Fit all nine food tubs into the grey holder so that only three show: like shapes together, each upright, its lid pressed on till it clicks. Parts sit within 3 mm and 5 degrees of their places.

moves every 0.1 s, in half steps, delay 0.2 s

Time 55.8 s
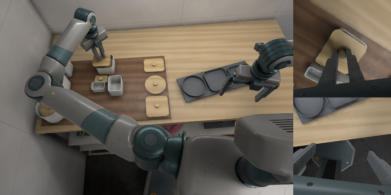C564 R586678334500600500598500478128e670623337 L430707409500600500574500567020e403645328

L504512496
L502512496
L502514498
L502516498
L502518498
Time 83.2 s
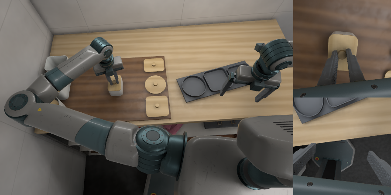C564 R586678333500600500598500478128e670624337 L448713373500600500596500528021e394642308

L500504498
L500494498
L500482498
L494462499500496500500
L488440501502490500500
L475432505502478500500
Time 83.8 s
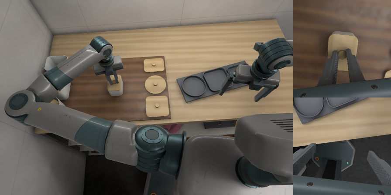C564 R586678334500600500598500478128e670623337 L448712374500600500596500529020e394642308

L463436510500468500500
L448444517500458500500
L437448522500452500500
L427452527500450500500
L417456530500450500500
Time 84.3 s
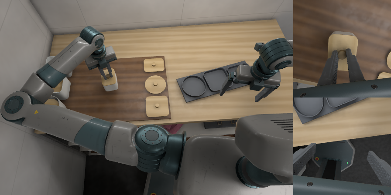C564 R586678334500600500598500478128e670623337 L440700377501600500587500549020e393639305

L408460533500450502500
L400462534502448502500
L396466535502448502500
L392468537502450502500
L389472539500450502500
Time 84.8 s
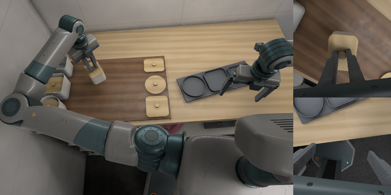C564 R586678334500600500598500478128e670623337 L421692384501600500564500577020e393638304

L387474539500450502500
L387478541500450502500
L389480539502450502500
L392484537502450502500
Re496502502 L396484537502448502500e521506552
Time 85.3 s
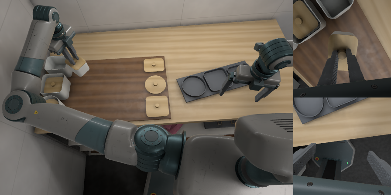C564 R586678334500600500598500478128e670623337 L398688392501600499533500594020e395640309

L402488534500448502500
L408490533500450502500
L419494530500450502500
L427496527500452502500
L440498520502456504500
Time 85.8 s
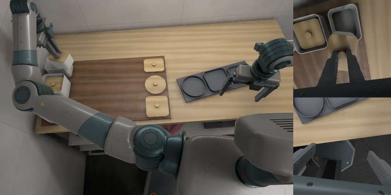C564 R586678334500600500598500478128e670623337 L378686400502600500498500600020e399641320

L452498515502462504500
L465500512502472504500
L475502507500482502500
L485502505
hold
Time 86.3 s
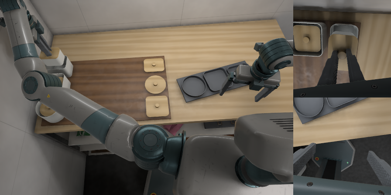C564 R586678334500600500598500478128e670623337 L368686403500600500473500596020e403641329

hold
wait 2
L502504496500500500504
L502518496
L502544496
L502566498
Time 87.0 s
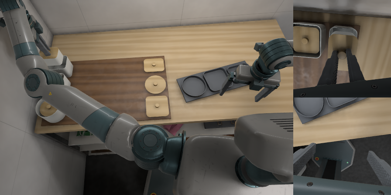C564 R586678334500600500598500478128e670623337 L367687404500600500472500596021e404641330

L502588498
L502596498
L502588496
L502570496
L502546496
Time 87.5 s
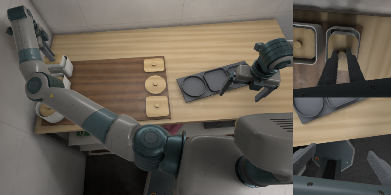C564 R586678334500600500598500478128e670623337 L367703404500600499472501596021e403647327

L502526496
hold
hold
hold
hold
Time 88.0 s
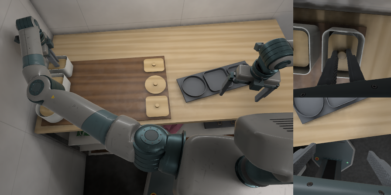C564 R586678334500600500598500478128e670623337 L367712404500600500472500596021e403649326

hold
hold
L502496496
hold
hold
L502496496502500500510
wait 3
L502492496
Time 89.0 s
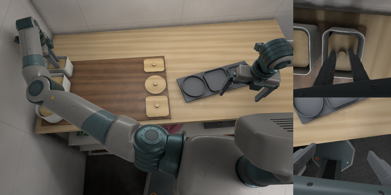C564 R586678334500600500598500478128e670623337 L367712404500600500472500596031e402649326

L502480496
L502462496
L502442496
L514436497500502500500
L536446500500510500500e498484502
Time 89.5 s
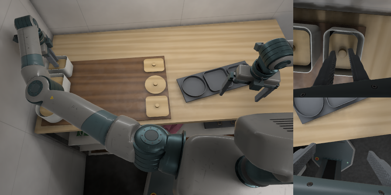C564 R586678334500600500598500478128e670623337 L367707404500600500472500596031e402647326

L566462501500520500500e491488487
L598478502500530500500e486490476
L625488501500536500500e488500477
L640496502500538500500e491502485
L648502503500538498500
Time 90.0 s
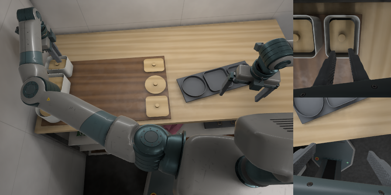C564 R586678334500600500598500478128e670623337 L380700405500600500485499599031e400645322

L652506504500536498500
L652510504498536498500
L652512504498536498500
L652514506498534498508
L652516506500534498500
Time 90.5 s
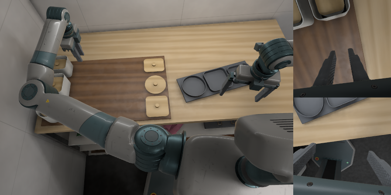C564 R586678334500600500598500478128e670623337 L410701406499600500511500599031e400646322

L652516506500532498500
L650518503500532498500
L648518503500532498500e536524556
L648520503500532498500e544526563
L648520505500532500500e549524567
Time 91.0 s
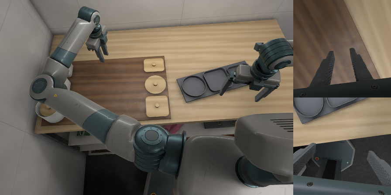C564 R586678334500600500598500478128e670623337 L440705407500600500534500594039e405651330

L648524505500534500500e557530572
L648526505500534500500
L646528505500534498500
L646530505500536498500
L644534505500538498500
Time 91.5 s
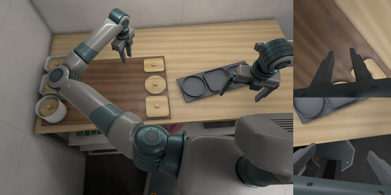C564 R586678334500600500598500478128e670623337 L470711409500600500555500584039e416657344

L639538502500538500500
L624542503500536500500
L598542502500528500500
L566538501500518498500
L538528500
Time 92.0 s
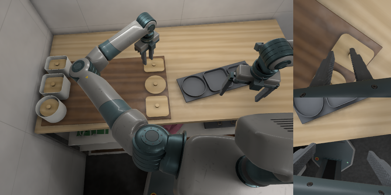C564 R586678334500600500598500478128e669623337 L496719410500600500574501567039e431664357

hold
L506504497500502500500
hold
hold
hold
L500504498
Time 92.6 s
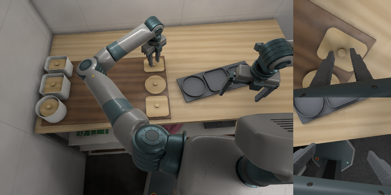C564 R586678334500600500598500478128e669623337 L501723410500600500577500564039e434667358

L500512498
L500518498
L500516498
L502510498
hold
hold
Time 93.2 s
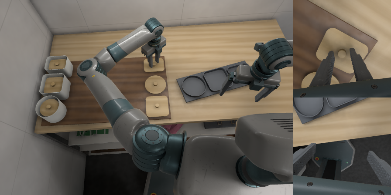C564 R586678334500600500598500478128e669623337 L501726410500600500577500564039e434668358

L500500498502500500461
L500498498
hold
L500498498500500500500
L500496498
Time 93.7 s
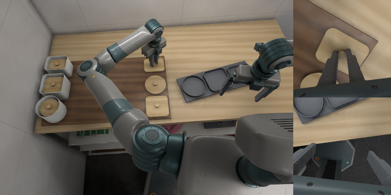C564 R586678334500600500598500478128e669623337 L501726410500600500577500564020e434668358

L500486498
L498474498
L484462496
L462454496e477472490
L430450495e456462475
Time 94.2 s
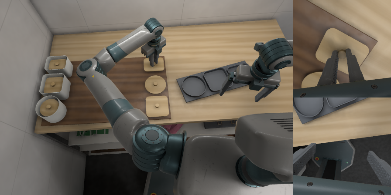C564 R586678334500600500598500478128e669623337 L500724410500600500577500564020e434667358

L400450494
L378456491
L366458492
L362460492
L360462494
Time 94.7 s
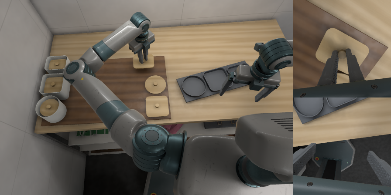C564 R586678334500600500598500478128e669623337 L481715409501600500577499564020e421659349

L358464491
L358468493
L358468491
L358470491
L356472491
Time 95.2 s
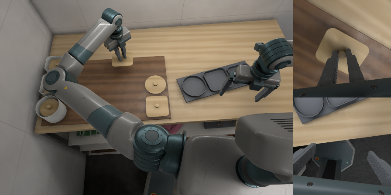C564 R586678334500600500598500478128e670623337 L452708409501600500577499564020e409653336

L356472493
L356474493
L356474491
L356476491
L356476491
